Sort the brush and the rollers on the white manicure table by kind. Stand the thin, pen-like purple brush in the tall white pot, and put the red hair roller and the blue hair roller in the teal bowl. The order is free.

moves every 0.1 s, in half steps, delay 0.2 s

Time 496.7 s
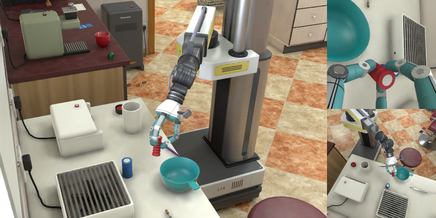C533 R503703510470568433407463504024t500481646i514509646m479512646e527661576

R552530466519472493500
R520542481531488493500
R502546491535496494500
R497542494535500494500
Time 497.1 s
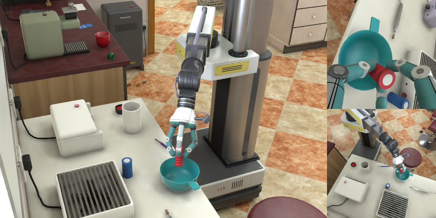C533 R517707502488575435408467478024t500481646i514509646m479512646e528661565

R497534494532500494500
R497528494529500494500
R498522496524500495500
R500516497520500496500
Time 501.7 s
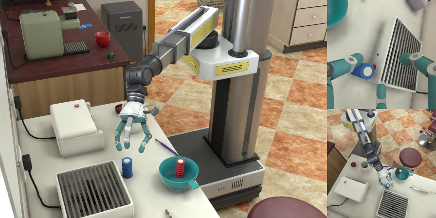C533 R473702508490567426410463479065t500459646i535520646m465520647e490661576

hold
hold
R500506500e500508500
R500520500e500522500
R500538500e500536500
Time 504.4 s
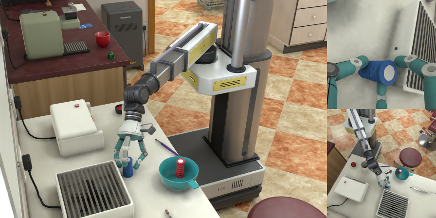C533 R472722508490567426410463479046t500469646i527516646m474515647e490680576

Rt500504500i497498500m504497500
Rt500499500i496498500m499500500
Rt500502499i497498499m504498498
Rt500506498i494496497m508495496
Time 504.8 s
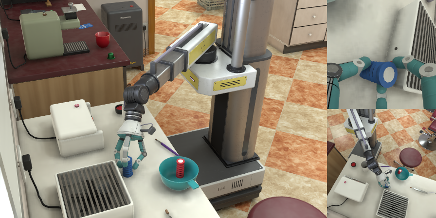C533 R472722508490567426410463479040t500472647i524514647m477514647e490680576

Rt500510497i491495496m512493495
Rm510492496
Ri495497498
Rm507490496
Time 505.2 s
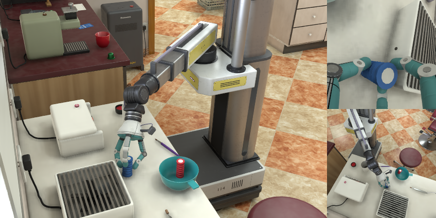C533 R472722508490567426410463479034t500473646i520512645m480514646e490680576

hold
hold
R500498500
R500488500m506489496e500488500
R500472500e500470500
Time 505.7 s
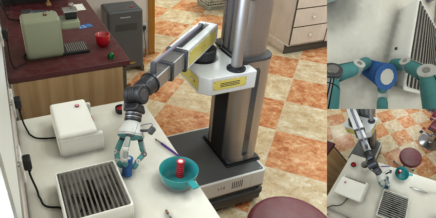C533 R472721508490567426410463479034t500473646i520512645m480514646e490680576

R500456500e499460501
R500450500i498498499m507489496e500454503
R500454500e500454500
R500468500e499468499
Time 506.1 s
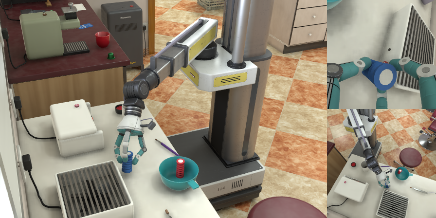C533 R472714508490567426410463479034t500473646i519511644m479513646e490673576

hold
hold
Ri499499500m507488496
hold
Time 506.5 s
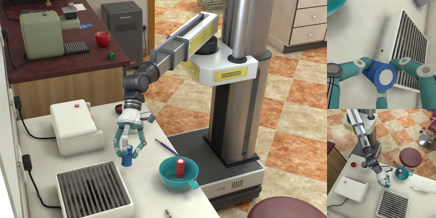C533 R472710508490567426410463479034t500473646i519511644m479513646e490669576

hold
R520492496494500497500
R540484488490500493500t500506498i502500501m505493498
R563480481487500491500
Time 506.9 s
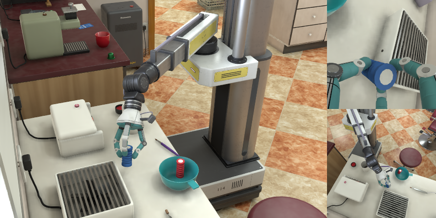C533 R473709507490566425409463480034t500472646i519512645m478512646e491669576

R577478475484498488500t500507497m505492497
R592480473486498485500t500508497i501499500
R599486468492498482500t500504499i499499499m504496498
R603494466496498480500t500504499
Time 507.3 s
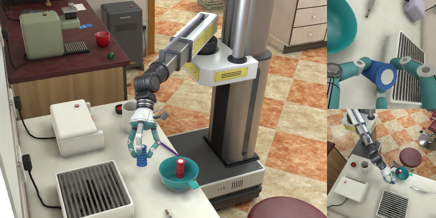C533 R489705502496559419407469482036t500473646i521512646m478513647e502669576

R602500465500498482500i500501500m503495498
R596508468505500483500t500505498i499500500m504494498
R582518472512500487500t500506498i498499499m505493497
R550534480522498493500m505494498
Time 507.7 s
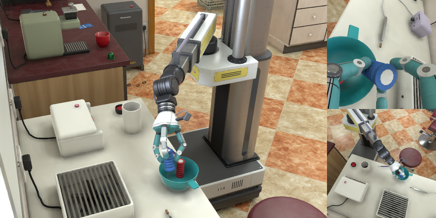C533 R511705495504559419403482482036t500472646i521512646m478513647e516669569

R517546491531498498500t500504499i500501500m504494498
R500548497534500501500t500505498i499500499m505494497
R500542500530500503500t500506498i498499499m506493497
R499532501526500502500
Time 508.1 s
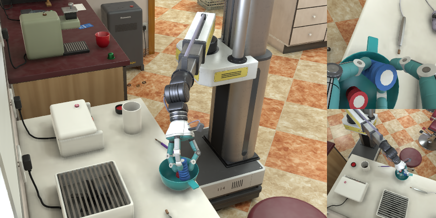C533 R517714493506573432403488479035t500472646i521512645m478513646e520669559

R497526503521500500500
R500518503517500502500
R500512503511500502500
R499506501
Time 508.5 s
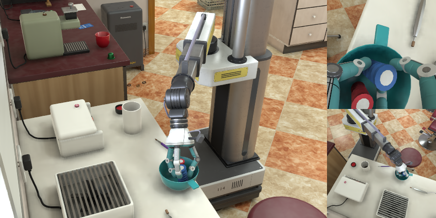C533 R517720494505583445403490477035t500473646i520512645m478513646e520669552

R499504501503500500500
hold
hold
Ri499499500m504494498
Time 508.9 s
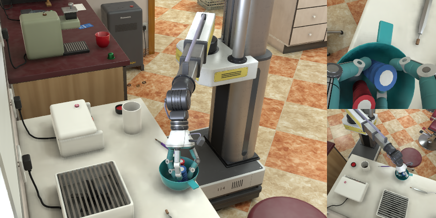C533 R517721494504585447403491477034t500473646i520511645m479513646e520669551

Rt500502499i500499500m501498499
Rt500499500i501500500m499500500
Ri501501500m499500500
Rt500499500m499500500
Rt500499500i501501500m499500500
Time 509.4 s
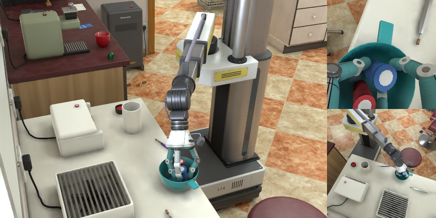C533 R517721494504585447403491477036t500471646i520511645m478514646e520669551

Rt500498500i502501500m498501500
hold
Ri502501500
Rt500501500i503502501m498501500
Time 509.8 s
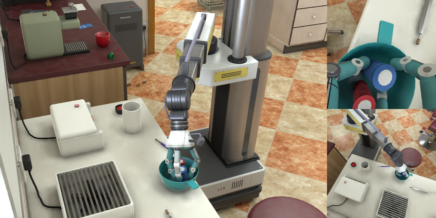C533 R517721494504585447403491477040t500469646i522512645m477515646e520669551

Rt500501500i503502501m498501500
Ri503502501m498500500
Ri502501501
Rt500499500
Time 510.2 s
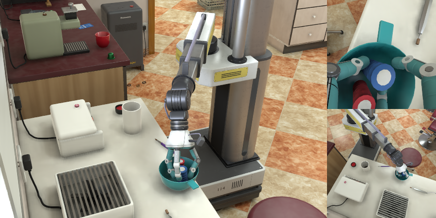C533 R517721494504585447403491477043t500470646i525514646m475516646e520669551

R500498500
R500488500e500490500
R500474500i501500500e500474500
R500458500e500462503
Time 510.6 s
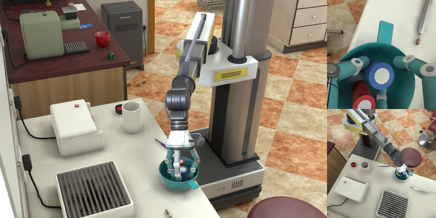C533 R517721494504585447403491477045t500469646i526515646m474515646e520668551

R500446500e497456506
R500440500e498454509
R500442500e499454507
R500450500e499456501
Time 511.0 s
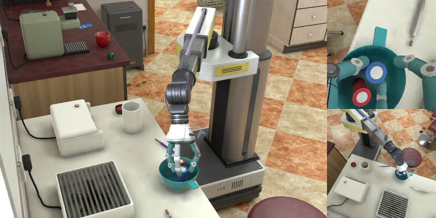C533 R517712494504584446403490477046t500469646i527515646m474515646e520659552

R500462500e500458494
hold
hold
hold
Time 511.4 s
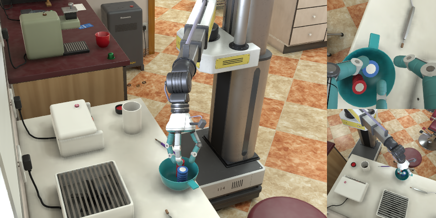C533 R517703494504585447403491477046t500469646i527515646m474515646e520650551

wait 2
Rm499501501
Rt500492503i507505503m492505503
Rt500478505i522513505m478513505
Rt500463503i534520502m465520502
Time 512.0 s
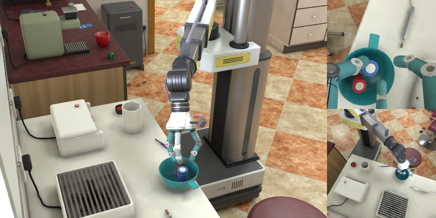C533 R517703494504585447403491477047t500468646i527515647m473516647e520651551

Rt500459497i535520497m465520497
Rt500473496i524514495
Rt500486496m489506496
hold
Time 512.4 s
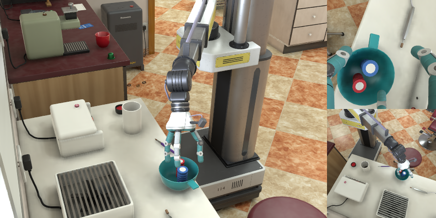C533 R517703494504585447403491477132t500426649i564537649m436537649e520651551

Rm498501499
hold
R499498504497496503500t500506500i498499500m502499500
R495488517489484512500t500509500i495497500m505497500
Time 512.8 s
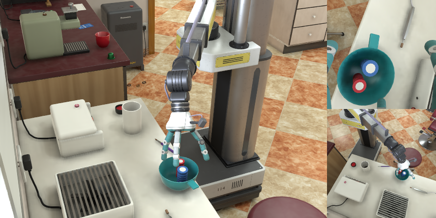C533 R517703494504585447403491477142t500417646i571541647m430541647e520651551

R490478534479468524500t500511500i493496500m507496500
R486470549475456537500t500510500i492495500m508495500
R483468555474452547500t500508500i491495500m509495500
R483472558477450555500t500506500i491495500m509495500
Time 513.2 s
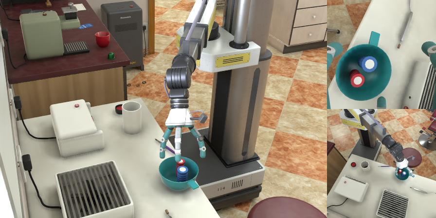C533 R516700498503580440410476463131t500428647i564537647m436537647e519651563

R482474559482448559500t500504500i491495500m509495500
R479480559488450562500t500505500i491495500m510494500
R479486559493452564500t500506500i491495500m510494500
R482492559498452565500t500507500i490495500m510494500
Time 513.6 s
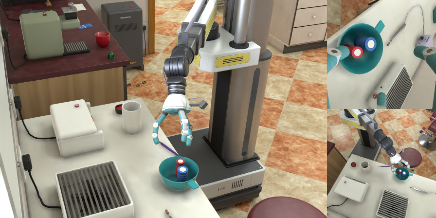C533 R512694510498570428446439442108t500437647i553531647m447531647e519651581

R482498559503452565500t500507500i490494500m509495500
R482504559510454563500t500508500i490494498m509495497
R482514559517452561500t500508500i490494494m510494493
R480528558529450558500t500508500i491494490m510494489
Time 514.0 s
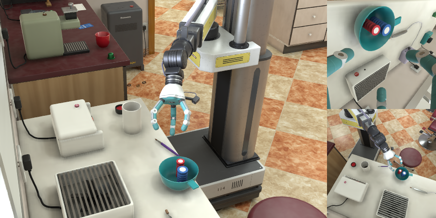C533 R507692523492567427502426432084t500445647i542524647m459524647e520651594

R480540555538450553500t500508498i491495488m509495489
R481548551545450543500t500509494i492495492m509495493
R484548545548452533500t500510491i492496496m503498497
R485546538549454523500t500510489i497498499m502499499
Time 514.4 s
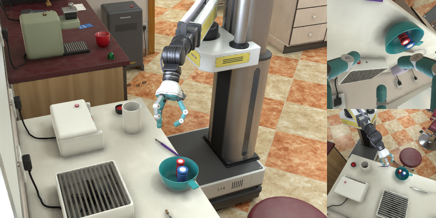C533 R503699536487578439553454429057t500456646i529516635m472516635e518651597

R488540535547458513500t500510491i497498499m503498499
R489532530544462508500t500509495
R490524526541464502500t500502502i497498499
R491518522537470498500t500498503i494497498m505497498
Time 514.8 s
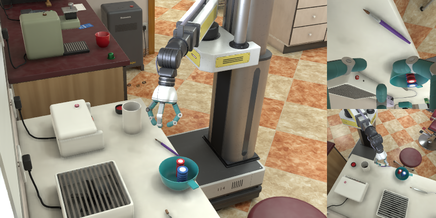C533 R500708545490593465580486441041t500470633i524513633m476514633e514651589

R491512519531474496500t500497499i499500500m501500500
R492508515525478496500t500502498
R495504512521482495500t500504498m499501501
R496502510517486496500t500505499
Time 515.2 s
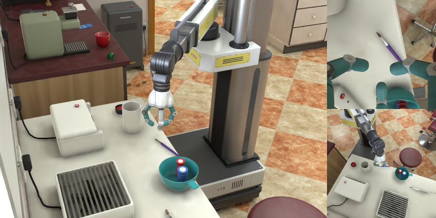C533 R498712550497599488591498459036t500469634i520512632m479512632e509651580

R496502507514490496500m499500500
Ri501500500
R500500500
hold
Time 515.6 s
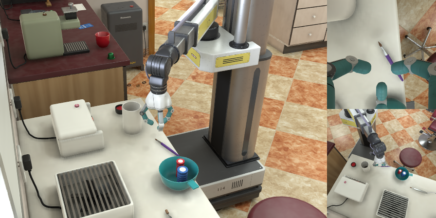C533 R497712552500600500594500467034t500474633i521512632m478513632e506651576

hold
R500500500
R500510500e500510500
R500526500e500526500
R500542500e500540500
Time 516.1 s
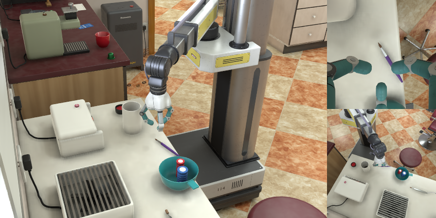C533 R498713552500600500594500467035t500475632i522512632m478513632e507652576

R500552500e500544500
R500560500e500546500
R500558500e500544500
R500558500e500544500
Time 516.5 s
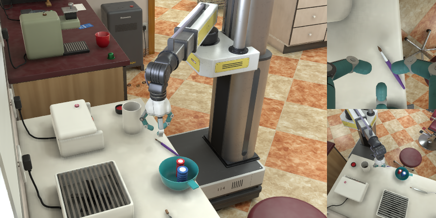C533 R498721552500600500594500467035t500475632i522512632m478513632e507661576

R500554500e500544500
R500544500e500544500
R500526500e500526500
hold
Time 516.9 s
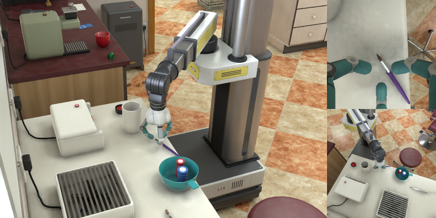C533 R498730552500600500594500467035t500475632i522512632m478513632e507668576

Rm500500501
Rt500499501
hold
Rt500500501
Rt500504500i496498500m504498500
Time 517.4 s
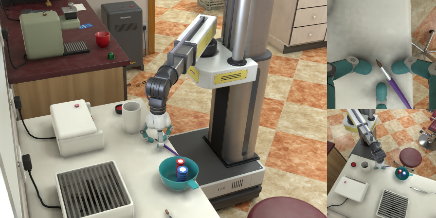C533 R498733552500600500594500467034t500475632i522512632m478512632e507672576

Rt500505500
Ri496498500m504498500
Rt500503500i496498500m504498500
Rt500503500i496498500m504498500
Ri496498500m504498500
